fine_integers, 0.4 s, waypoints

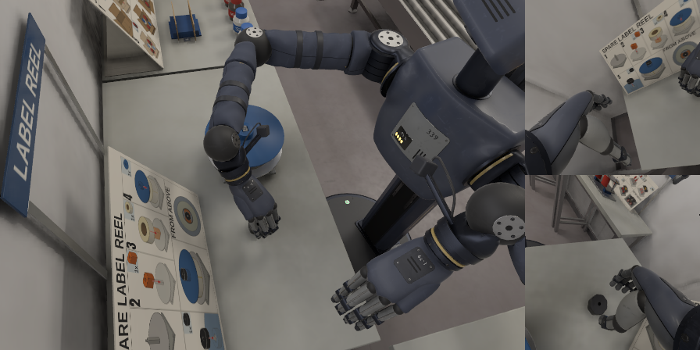R 508 -35 77, -1 0 -100, -30 95 0, 60, tips 15 10 124, 21 84 126, 4 84 125, -13 85 122, -27 87 109. L 456 231 284, 0 0 -100, -100 0 0, 96, tips 15 12 123, 21 -106 124, 4 -106 125, -13 -107 122, -28 -104 102. Base. Camera 702 268 833, -28 -45 -85, -89 45 6
50814,-3527,7743,4812,-30987,-1,5959,1452,956,12429,2097,8415,12558,412,8415,12546,-1281,8458,12161,-2737,8663,10893,45619,23093,28399,22216,-22192,18,9600,1503,1197,12309,2111,-10565,12424,401,-10618,12530,-1255,-10690,12154,-2815,-10437,10222,0,0,0

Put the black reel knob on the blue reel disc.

50743,-3578,3577,4787,-31030,41,5708,1452,1156,12429,2097,8215,12558,412,8215,12546,-1281,8258,12160,-2738,8463,10893,45610,23070,28408,22218,-22189,28,9600,1500,1196,12309,2112,-10563,12425,401,-10617,12531,-1257,-10692,12153,-2816,-10435,10223,42,1,-10
